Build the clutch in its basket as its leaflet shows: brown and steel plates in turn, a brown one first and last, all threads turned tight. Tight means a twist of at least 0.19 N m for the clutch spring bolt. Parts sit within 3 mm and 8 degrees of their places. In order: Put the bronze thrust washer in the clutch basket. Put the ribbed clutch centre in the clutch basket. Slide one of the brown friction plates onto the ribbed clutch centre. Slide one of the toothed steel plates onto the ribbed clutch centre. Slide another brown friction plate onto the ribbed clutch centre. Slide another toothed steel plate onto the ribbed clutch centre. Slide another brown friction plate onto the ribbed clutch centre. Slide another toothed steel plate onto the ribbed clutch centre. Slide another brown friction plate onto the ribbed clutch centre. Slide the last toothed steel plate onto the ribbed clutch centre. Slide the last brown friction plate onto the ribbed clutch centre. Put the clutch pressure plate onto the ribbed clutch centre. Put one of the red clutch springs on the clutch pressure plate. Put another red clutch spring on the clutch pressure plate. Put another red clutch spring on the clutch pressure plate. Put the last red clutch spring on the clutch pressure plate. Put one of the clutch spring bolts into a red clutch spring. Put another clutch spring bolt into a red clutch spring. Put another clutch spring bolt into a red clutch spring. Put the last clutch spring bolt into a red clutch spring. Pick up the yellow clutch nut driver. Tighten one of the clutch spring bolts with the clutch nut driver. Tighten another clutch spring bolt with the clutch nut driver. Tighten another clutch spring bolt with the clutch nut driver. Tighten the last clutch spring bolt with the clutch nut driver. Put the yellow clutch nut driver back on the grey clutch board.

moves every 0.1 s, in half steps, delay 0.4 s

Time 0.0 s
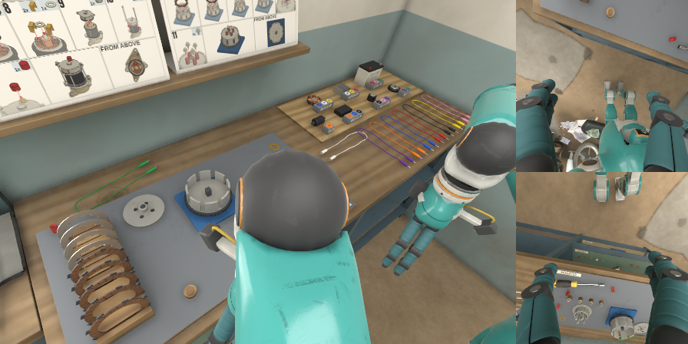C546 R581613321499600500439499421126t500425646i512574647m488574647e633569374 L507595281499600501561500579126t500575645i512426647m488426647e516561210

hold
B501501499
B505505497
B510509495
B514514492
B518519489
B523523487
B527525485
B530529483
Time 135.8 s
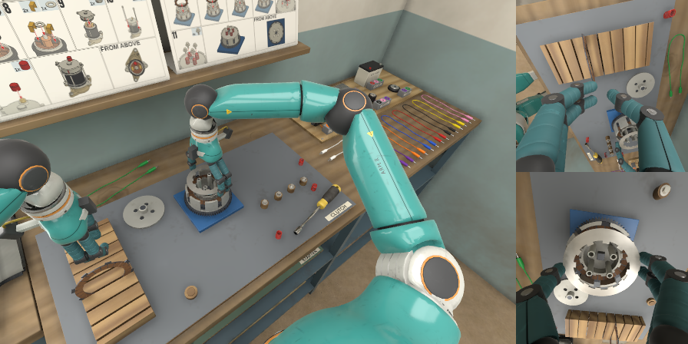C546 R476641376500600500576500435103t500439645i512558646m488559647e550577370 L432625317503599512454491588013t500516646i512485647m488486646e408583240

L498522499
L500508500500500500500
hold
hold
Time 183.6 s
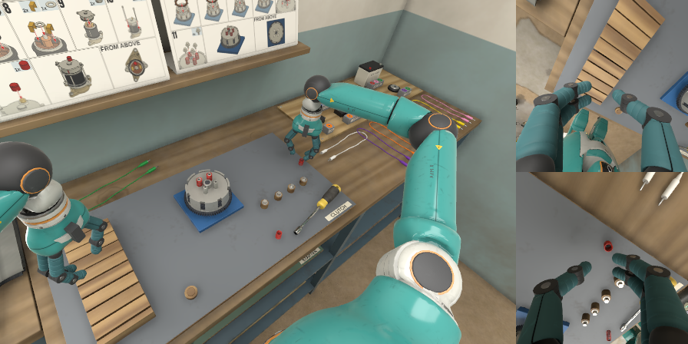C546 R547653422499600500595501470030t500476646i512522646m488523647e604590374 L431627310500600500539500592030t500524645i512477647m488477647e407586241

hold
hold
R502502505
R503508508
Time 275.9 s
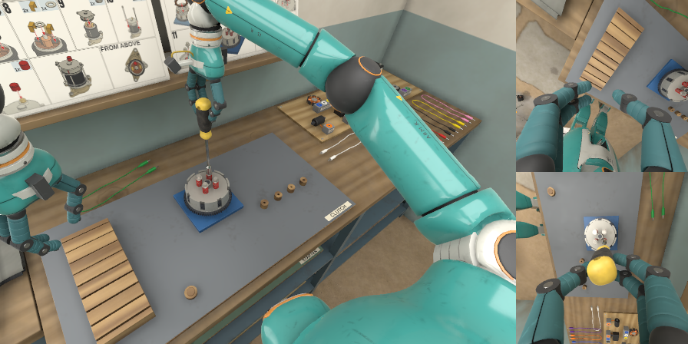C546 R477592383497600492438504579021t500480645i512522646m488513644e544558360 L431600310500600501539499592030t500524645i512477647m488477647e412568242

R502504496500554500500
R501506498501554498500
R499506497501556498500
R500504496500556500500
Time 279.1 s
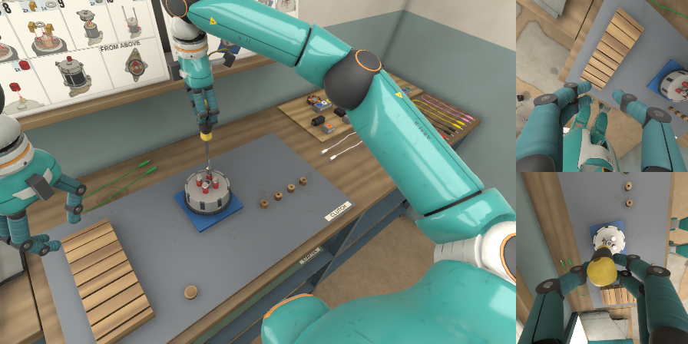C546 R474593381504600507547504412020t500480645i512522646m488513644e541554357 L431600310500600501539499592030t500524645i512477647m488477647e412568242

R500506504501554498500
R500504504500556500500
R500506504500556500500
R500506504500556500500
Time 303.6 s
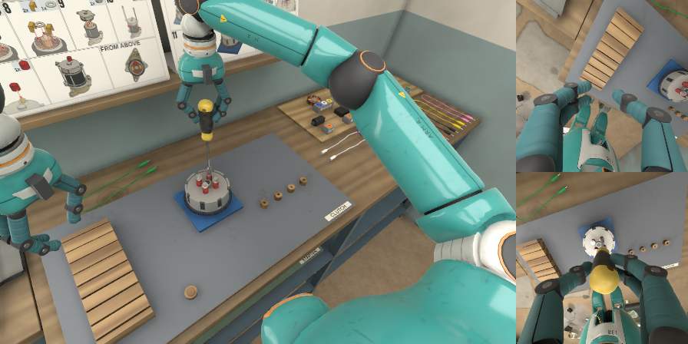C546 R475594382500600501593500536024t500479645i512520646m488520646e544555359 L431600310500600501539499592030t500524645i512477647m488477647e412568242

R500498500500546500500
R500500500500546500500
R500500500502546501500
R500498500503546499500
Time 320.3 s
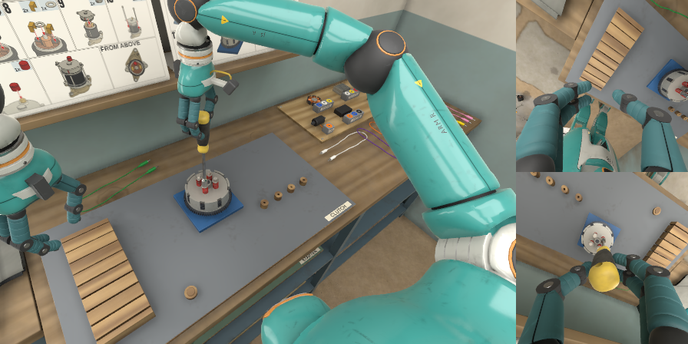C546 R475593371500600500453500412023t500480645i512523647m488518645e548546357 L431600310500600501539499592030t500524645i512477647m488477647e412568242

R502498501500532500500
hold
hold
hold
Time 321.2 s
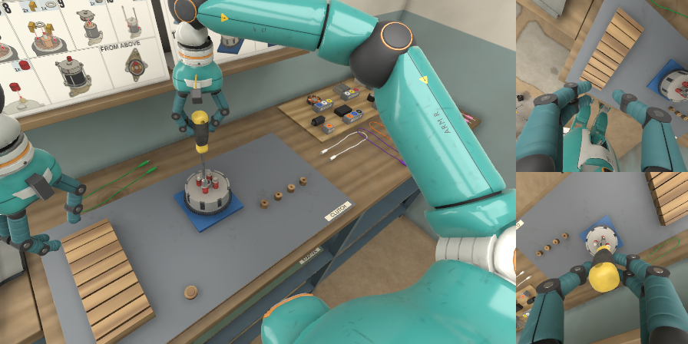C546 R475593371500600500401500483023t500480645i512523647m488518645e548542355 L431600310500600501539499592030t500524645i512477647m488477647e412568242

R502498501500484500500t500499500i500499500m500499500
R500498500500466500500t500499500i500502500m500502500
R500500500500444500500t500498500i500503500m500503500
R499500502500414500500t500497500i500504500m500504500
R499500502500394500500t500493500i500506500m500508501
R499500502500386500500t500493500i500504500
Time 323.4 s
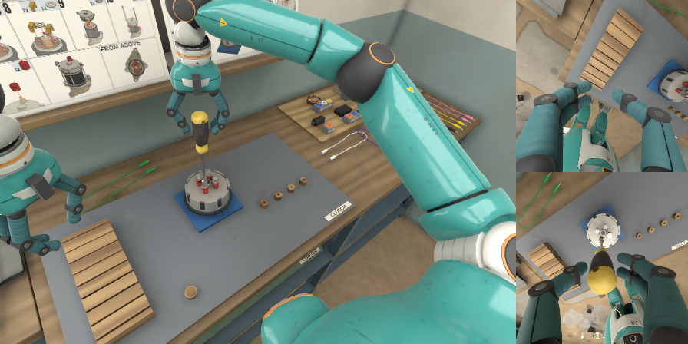C546 R475593371500600500595500531042t500470646i512530647m488529646e546552359 L431600310500600501539499592030t500524645i512477647m488477647e412568242

R500500500500382500500
R502500501500382500500
R504500502498384499500e502500501
R502500501498382499500
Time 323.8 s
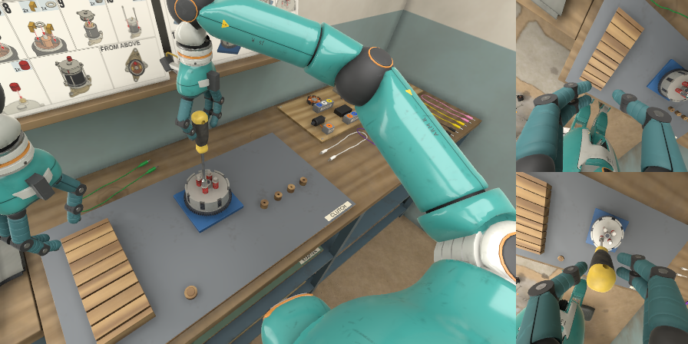C546 R475593371500600500538500593042t500470646i512530647m488529646e546554360 L431600310500600501539499592030t500524645i512477647m488477647e412568242

R502498501499386502500
R500500500500410500500
R501500503500436500500
R500500500498466499500
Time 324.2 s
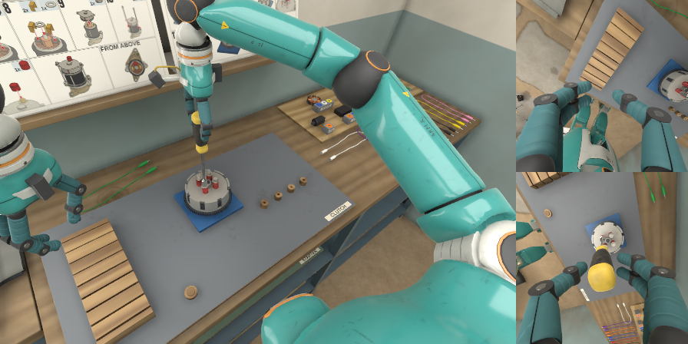C546 R475593371500600500453500588042t500470646i512530647m488529646e546555361 L431600310500600501539499592030t500524645i512477647m488477647e412568242

R500500500
hold
hold
hold
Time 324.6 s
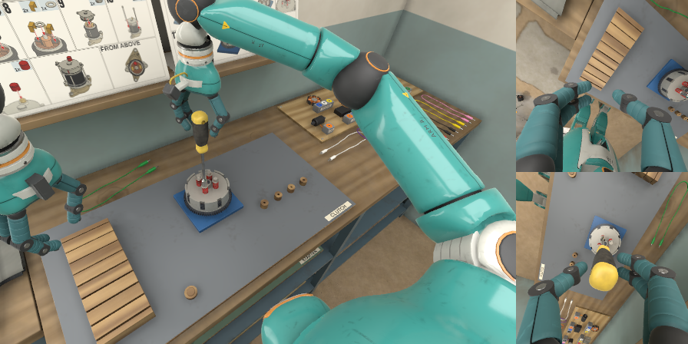C546 R475593371500600500408500539042t500470646i512530647m488529646e546556361 L431600310500600501539499592030t500524645i512477647m488477647e412568242

hold
hold
R500502500
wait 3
R500500500502502501500t500505500i500494500m500496500
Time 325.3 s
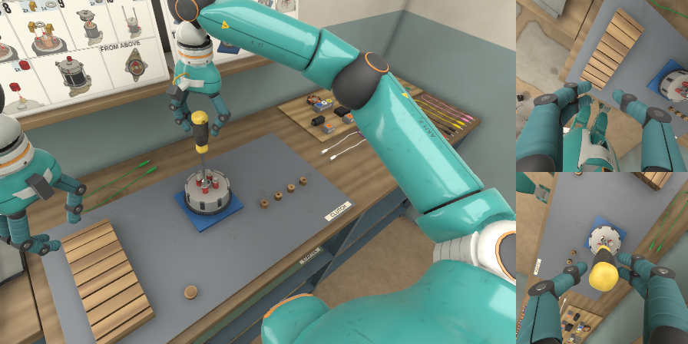C546 R475593371500600500406500535042t500470646i512530647m488529646e546556361 L431600310500600501539499592030t500524645i512477647m488477647e412568242

R498500499
Rt500505500i500494500m500496500
R499500497500504500500t500505500i500494500m500496500
R501500498500518500500t500505500i500494500m500496500
R500500500500536500500t500502500i500497499m500496500
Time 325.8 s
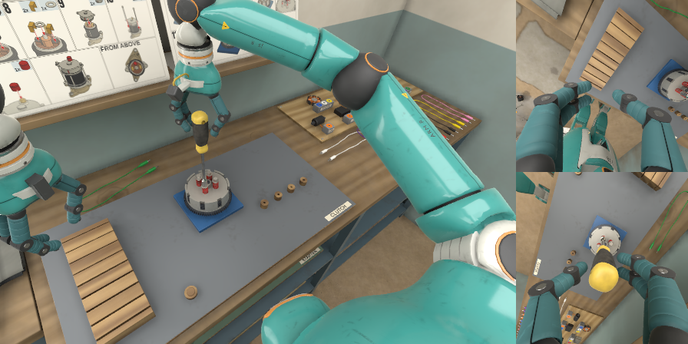C546 R475593371500600500406500535040t500471646i512528647m488528646e546556361 L431600310500600501539499592030t500524645i512477647m488477647e412568242

R500500500500566500500t500500499i500499499m500496500
R498500499500594500500m500496500
R498500499502608501500t500499500m500496500
R498500499503610499500m500495500
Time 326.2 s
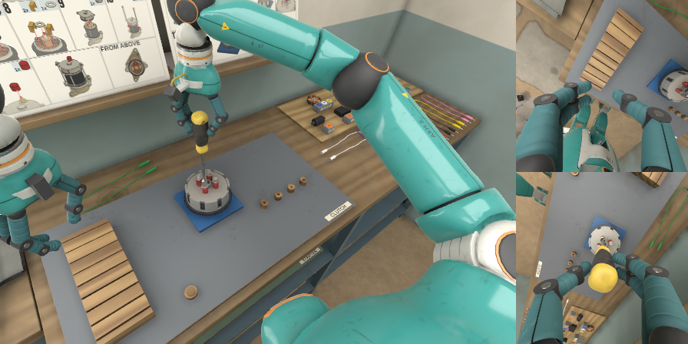C546 R475593371500600500409500541029t500477646i512522647m488523646e546556361 L431600310500600501539499592030t500524645i512477647m488477647e412568242

R498498499500610500500t500501500i500499500m500499500
R498500499500612500500t500507498i500495499m500496499
R499500502500612500500t500511497i500491498m500494498
R497500501502612501500t500512496i500491497m500492497e500486496
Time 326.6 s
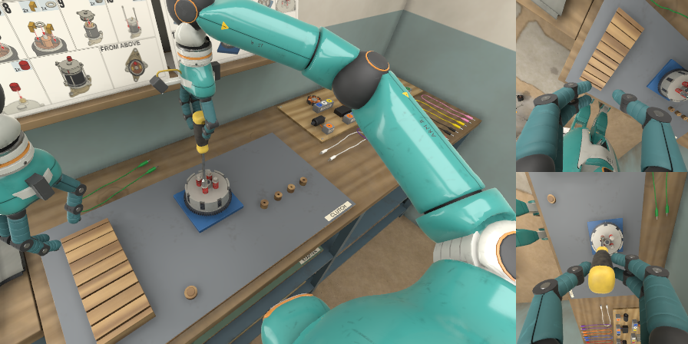C546 R475593371500600500451500587027t500476645i512521646m488519647e546555361 L431600310500600501539499592030t500524645i512477647m488477647e412568242

R497500501503612499500i500489497
R500500500500612500500
R500500500500612500500
R499500502502610501500
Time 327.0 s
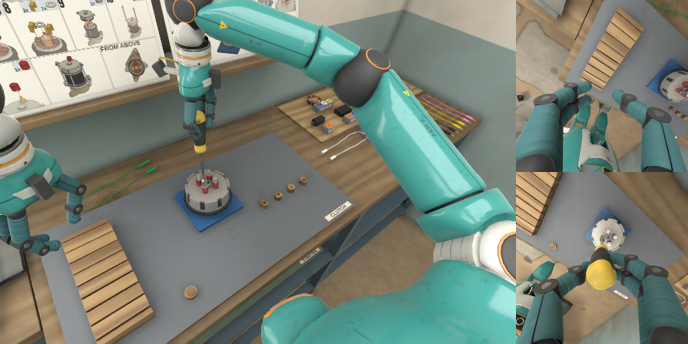C546 R475593371500600500531500595022t500479645i512520646m488516646e546554360 L431600310500600501539499592030t500524645i512477647m488477647e412568242

R499500502502610501500
R501498503500612500500
R501498503500612500500
R499500502500610500500
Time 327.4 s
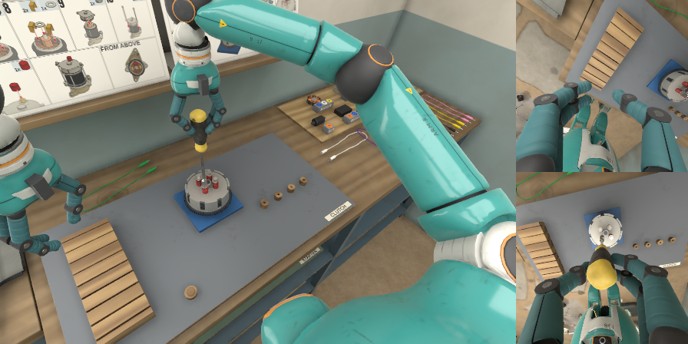C546 R474593371500600499591500541021t500480645i512520646m488515646e546552359 L431600310500600501539499592030t500524645i512477647m488477647e412568242

R502500501500610500500
R502498501501612498500e501482492
R502498501503612499500
R500500500502610501500
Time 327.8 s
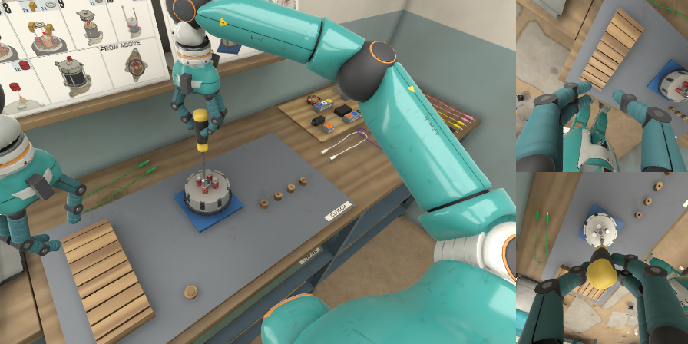C546 R474593371500600500592500460021t500480645i512520646m488515645e546550359 L431600310500600501539499592030t500524645i512477647m488477647e412568242

R502500501500610500500
R502498501500610500500
R503498499502612501500
R503500499503612499500
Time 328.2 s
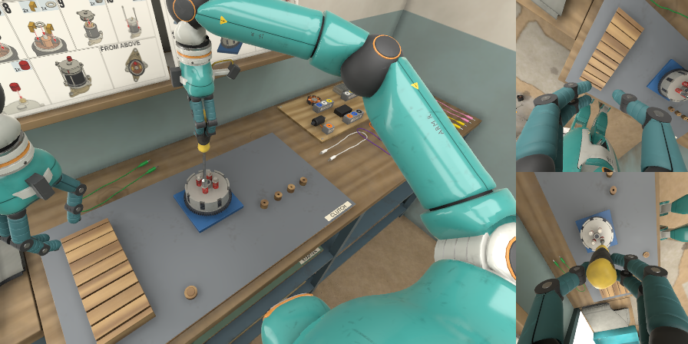C546 R474593371500600500532500405021t500479645i512520646m488515645e547547358 L431600310500600501539499592030t500524645i512477647m488477647e412568242

R503498499500612500500
R501498498500608500500
R502500501500586500500
R500498500501560498500
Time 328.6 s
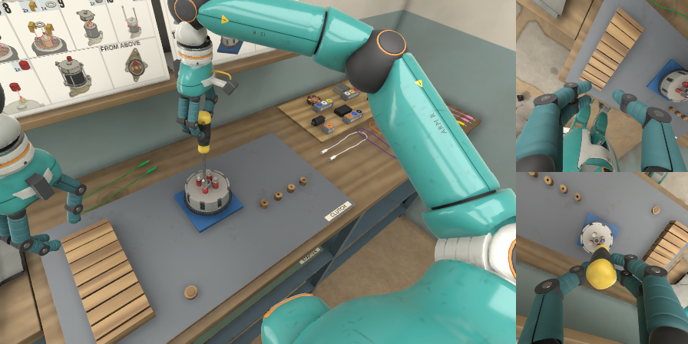C546 R475593371499600500452500412021t500479645i512520646m488515645e548545357 L431600310500600501539499592030t500524645i512477647m488477647e412568242

R500498500501532498500
hold
hold
hold
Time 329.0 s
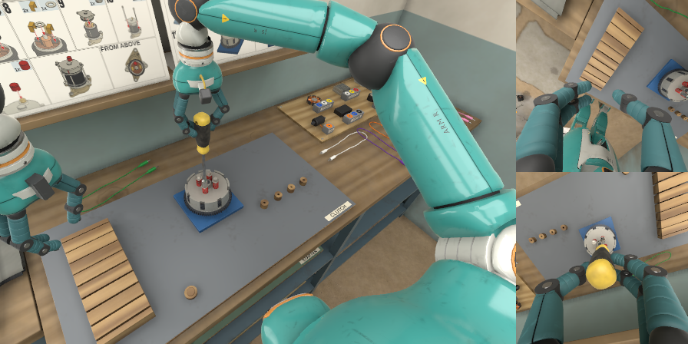C546 R475593371499600500405499469021t500479645i512520646m488515645e548543356 L431600310500600501539499592030t500524645i512477647m488477647e412568242

hold
R501500498500494500500t500508498i500491497m500496499
R501500498500486500500t500503499i500497499m500499500
R500500500500466500500t500499500i500501500m500501500
R500500500500442500500t500498500i500502500m500502500
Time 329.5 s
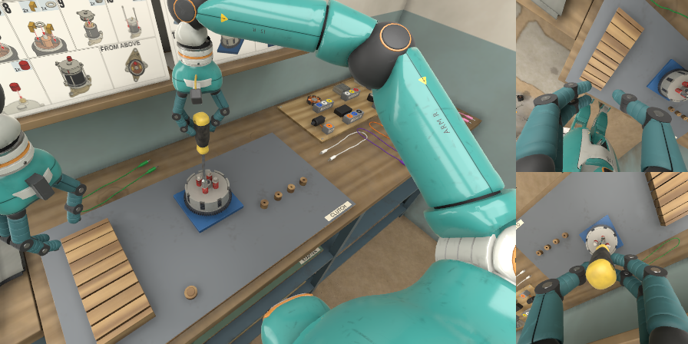C546 R475593371500600500402500483021t500479645i512520646m488515645e548542355 L431600310500600501539499592030t500524645i512477647m488477647e412568242

R500500500500414500500t500497500i500503500m500504500
R500500500500394500500t500496500i500504500m500505500
R499500502498384499500t500493500i500507500m500511500e497506501
R499500502498382499500t500495500m500510501
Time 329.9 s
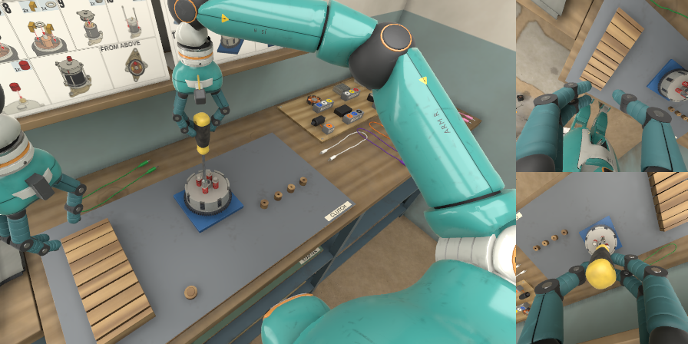C546 R475593371500600500405500470023t500478645i512521647m488515646e548543356 L431600310500600501539499592030t500524645i512477647m488477647e412568242

R498498499500384500500
R498500499500382500500
R498500499500382500500t500499500m500502500
R497502501498382499500
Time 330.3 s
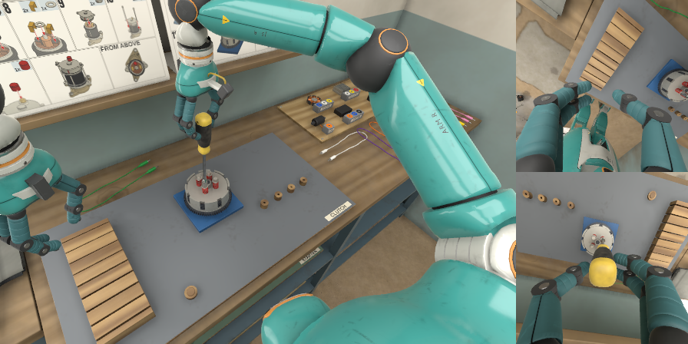C546 R475593371500600500450500414033t500474645i512525647m488521646e548545357 L431600310500600501539499592030t500524645i512477647m488477647e412568242

R498500499498384499500
R496500498500382500500
R499500497500382500500
R499500497498382499500
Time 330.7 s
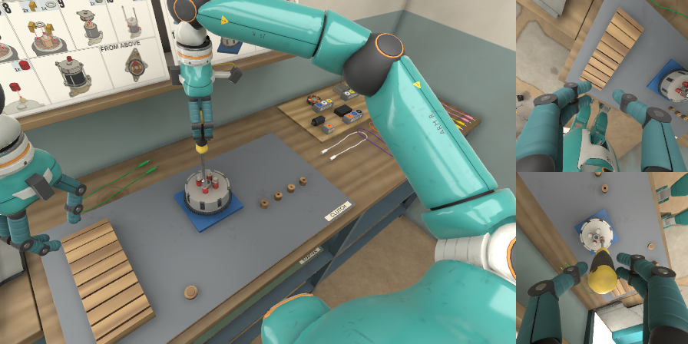C546 R475593371500600500535500406041t500470645i512529647m488528647e547548358 L431600310500600501539499592030t500524645i512477647m488477647e412568242

R499500497498384499500
R501500498499382502500
R501500498499382502500
R503500499498382499500
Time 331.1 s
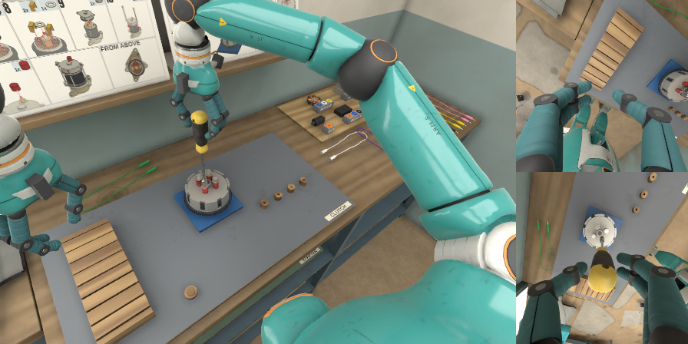C546 R474593371500600500594500467042t500470645i512529647m488529647e546550359 L431600310500600501539499592030t500524645i512477647m488477647e412568242

R501500498498382499500
R500500500500384500500
R501500498500382500500
R503500499498382499500e502500501
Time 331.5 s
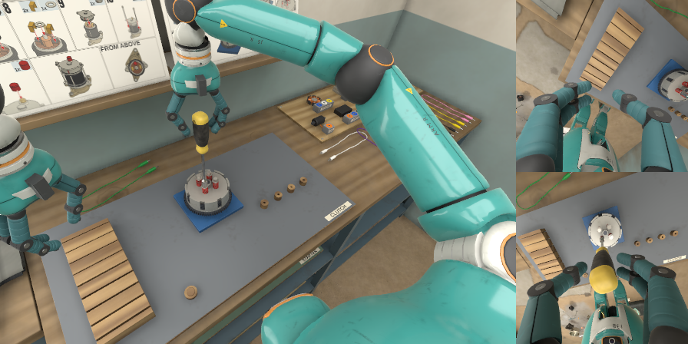C546 R474593371500600500586500551042t500470645i512529647m488529646e546553360 L431600310500600501539499592030t500524645i512477647m488477647e412568242

R502500501498382499500
R502498501499382502500
R502500501499384502500
R502500501498388499500
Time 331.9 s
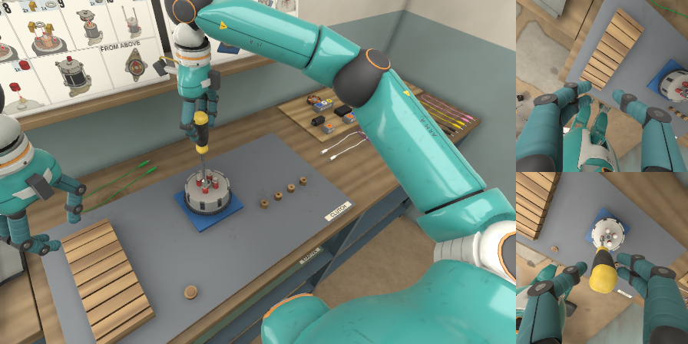C546 R475593370500600500516500599042t500470645i512529647m488529646e546555360 L431600310500600501539499592030t500524645i512477647m488477647e412568242

R502500501498410499500
R499500502500438500500
R499500502500466500500
R500500500
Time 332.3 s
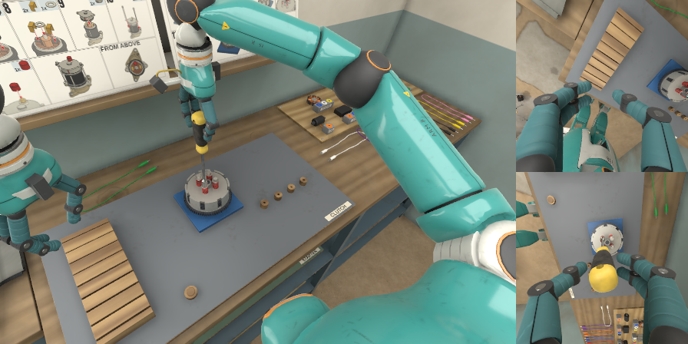C546 R475593370500600500434499575042t500470645i512529647m488529646e547556361 L431600310500600501539499592030t500524645i512477647m488477647e412568242

hold
hold
R501500498t500504500i500495500m500495500
R501500498500502500500
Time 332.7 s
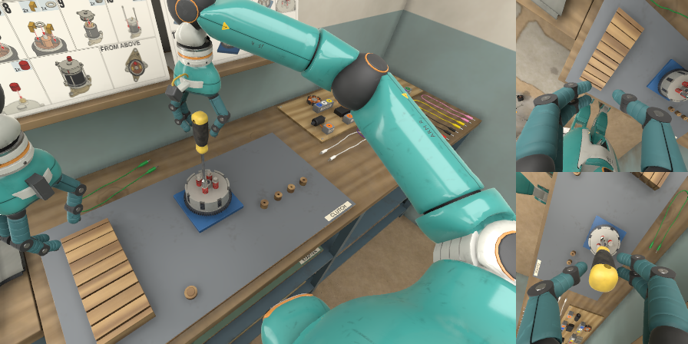C546 R475593371500600500406500535042t500470645i512529647m488529647e546557361 L431600310500600501539499592030t500524645i512477647m488477647e412568242

Rt500505500i500495500m500495500
R502500501500504500500t500504500i500495500m500495500
R500500500500518500500t500504500i500495500m500495500
R500500500500536500500t500504500i500495500m500495500
R499500497502566501500t500499500i500500499m500499500
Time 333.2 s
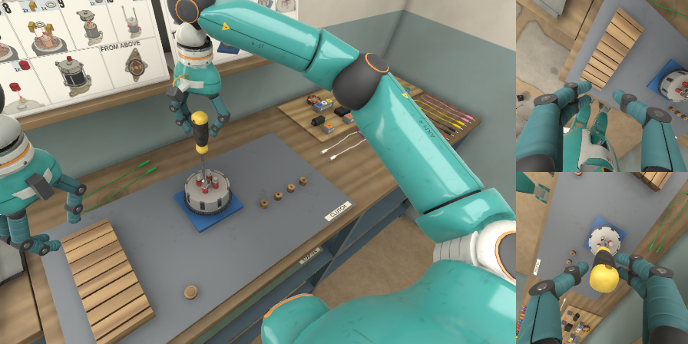C546 R475593370500600500406500534036t500473645i512526647m488526646e546557361 L431600310500600501539499592030t500524645i512477647m488477647e412568242

R499500497503594499500t500504499i500497499m500497499
R498500499500608500500t500509497i500494498m500494498
R497500501500612500500t500513496i500491497m500491497
R499500502500614500500
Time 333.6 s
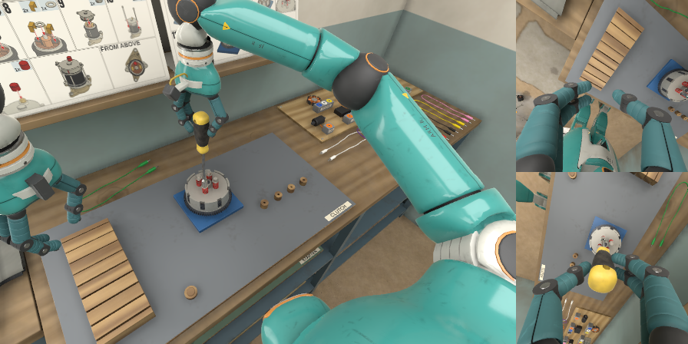C546 R475593370500600500412500547028t500476646i512522647m488521647e546556361 L431600310500600501539499592030t500524645i512477647m488477647e412568242

R498500499502612501500i500491498m500490497e502486496
R498500499502610501500i500492498
R500500500500610500500
R499500502500612500500
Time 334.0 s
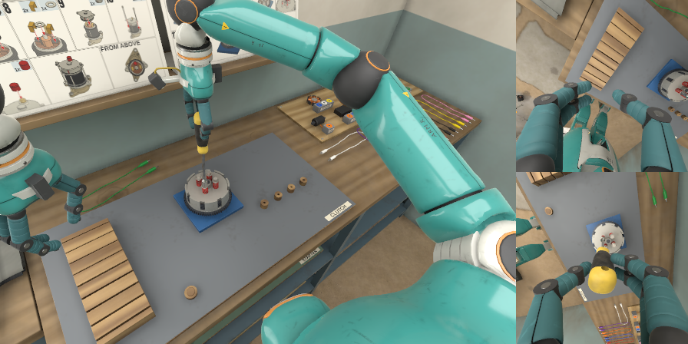C546 R475593370500600500469500595026t500478645i512520646m488521647e546555361 L431600310500600501539499592030t500524645i512477647m488477647e412568242

R499500502501612498500
R499500502501610498500
R499500502502612501500
R499500502502612501500
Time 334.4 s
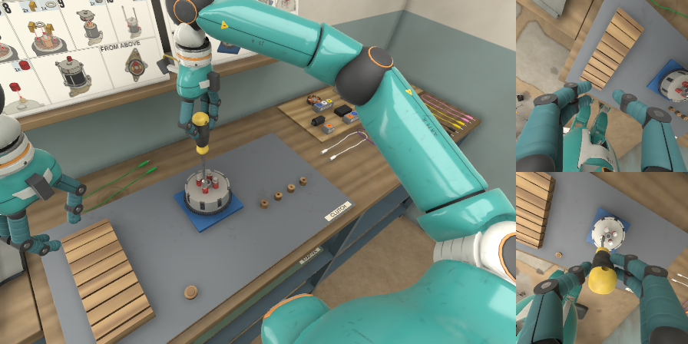C546 R475593370500600500549500587025t500478645i512520646m488521646e547553360 L431600310500600501539499592030t500524645i512477647m488477647e412568242

R499500502500612500500
R502500501501610498500
R502500501501612498500e501484494
R502500501502612501500
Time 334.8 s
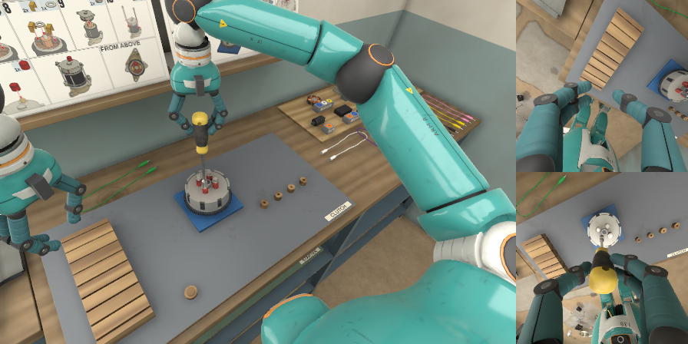C546 R474593371500600500597500522025t500478645i512520646m488521646e547552360 L431600310500600501539499592030t500524645i512477647m488477647e412568242

R502500501502612501500
R502500501500612500500
R502500501500610500500
R502500501500610500500
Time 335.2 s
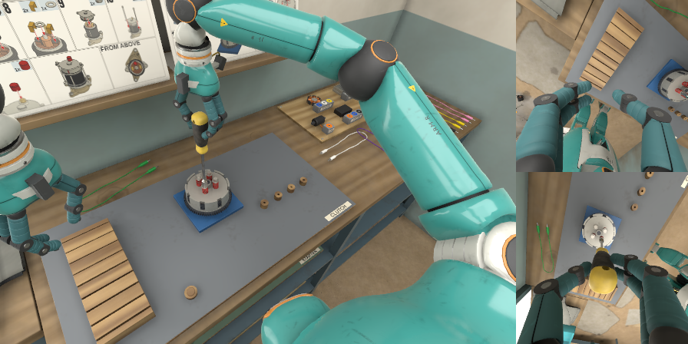C546 R475593371500600500582500443025t500478645i512520646m488521646e547550359 L431600310500600501539499592030t500524645i512477647m488477647e412568242

R502500501501612498500
R502500501501612498500
R501500498500610500500
R503500499502612501500
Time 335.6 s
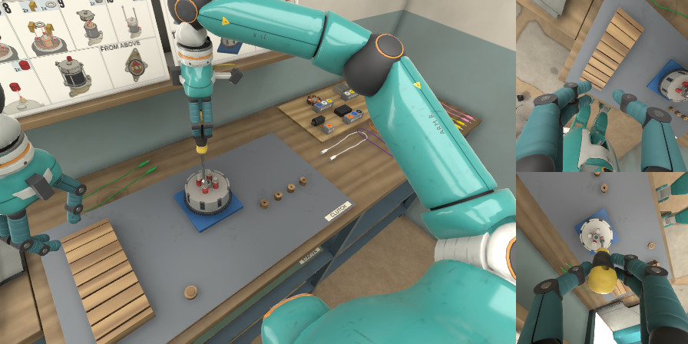C546 R475593371499600500513500401025t500478645i512520646m488521646e548547358 L431600310500600501539499592030t500524645i512477647m488477647e412568242

R503502499502608501500e503482493
R501502498500586500500
R501500498500560500500
R500500500500532500500
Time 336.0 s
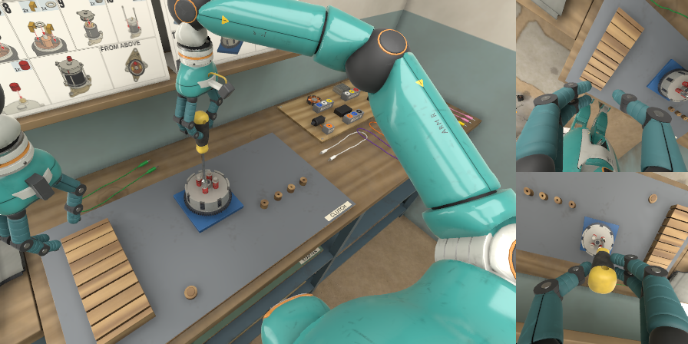C546 R475593371500600500436500424025t500478645i512520646m488521646e548545357 L431600310500600501539499592030t500524645i512477647m488477647e412568242

hold
hold
hold
R500500500500494500500t500506499i500496499m500495499
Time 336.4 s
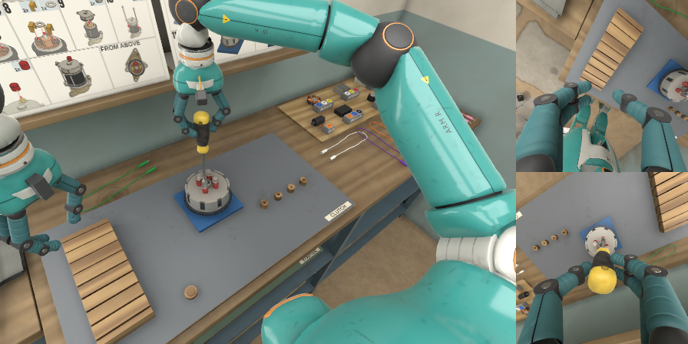C546 R475594371500600500403500478025t500478645i512520646m488521646e549542356 L431600310500600501539499592030t500524645i512477647m488477647e412568242

R499500502500484500500t500501500i500499500m500499500
R499502502501464498500t500499500i500502500m500502500
R500502500501442498500t500498500i500503500m500503500
R499502502498416499500t500496500i500504500m500504500
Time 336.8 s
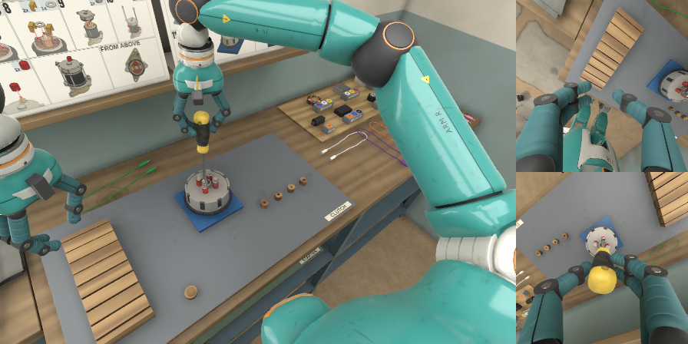C546 R475593371500600500402500482025t500478645i512520646m488521646e549542356 L431600310500600501539499592030t500524645i512477647m488477647e412568242

R498500504498394499500t500494500i500507500m500507500
R497500501498386499500m500505500
R498500499500384500500
R498498499500382500500i500502500
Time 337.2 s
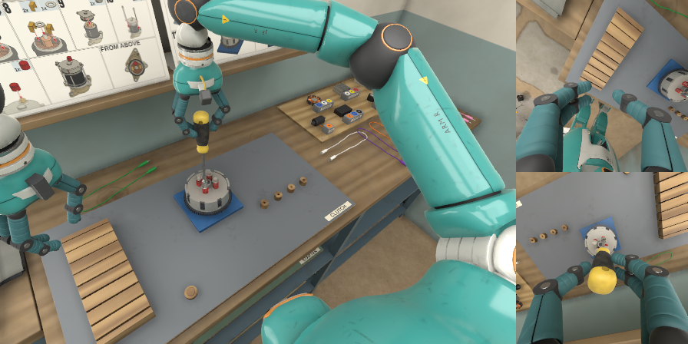C546 R475594371500600501410500457029t500476645i512522646m488523647e548543356 L431600310500600501539499592030t500524645i512477647m488477647e412568242

R497500501498382499500
R497500501498382499500
R498500499499382502500
R499500497499382502500e503504503
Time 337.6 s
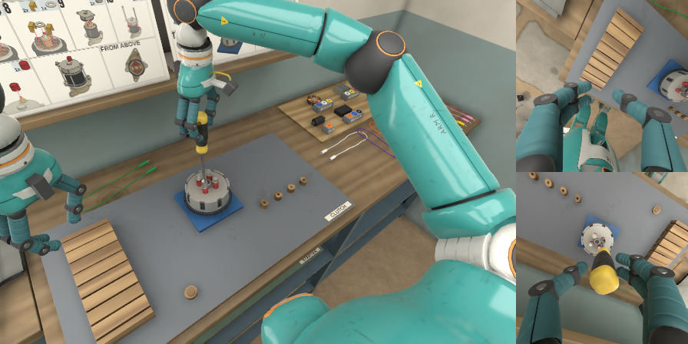C546 R475594371500600500470500405041t500470646i512528646m488528647e548546357 L431600310500600501539499592030t500524645i512477647m488477647e412568242

R499500497500384500500
R498500499500382500500
R498502499498384499500
R501500498498384499500
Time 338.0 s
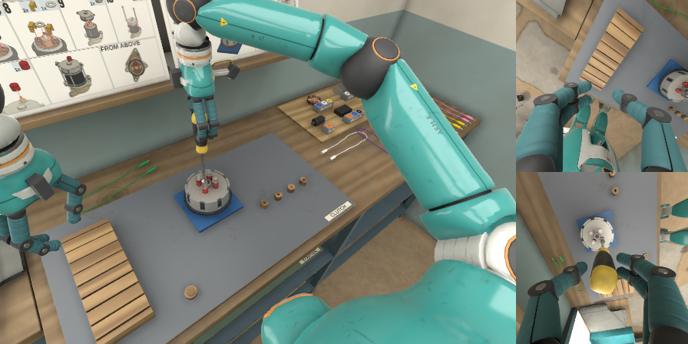C546 R475594371500600500555500416042t500470646i512529646m488529647e547549359 L431600310500600501539499592030t500524645i512477647m488477647e412568242

R501500498500384500500
R501500498500382500500
R501500498498382499500
R501500498497380501500
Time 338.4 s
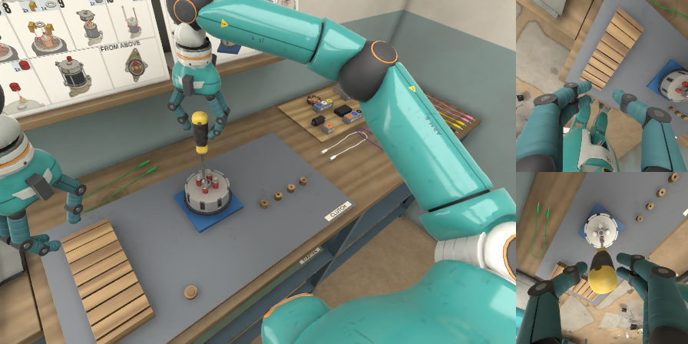C546 R474594371500600500599500489042t500470646i512529646m488529647e547551359 L431600310500600501539499592030t500524645i512477647m488477647e412568242

R502500501499382502500
R502500501500384500500
R503500499500384500500
R501500498498382499500
